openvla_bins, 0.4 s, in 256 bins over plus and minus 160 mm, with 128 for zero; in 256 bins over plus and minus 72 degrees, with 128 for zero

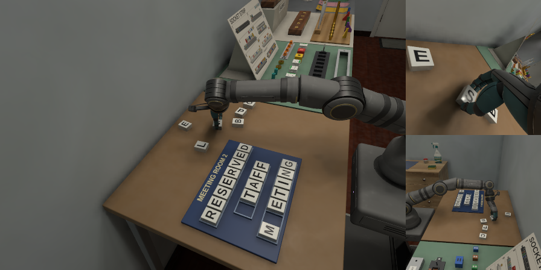R 52 -45 870, 7 76 65, 13 -65 75, 34, tips 12 17 104, 18 63 105, 4 64 105. Base. Camera 556, -6 -76 -65

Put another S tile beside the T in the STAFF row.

130 123 99 127 122 122 61 128 124 130 128 132 130 128 130 128 128 128 128
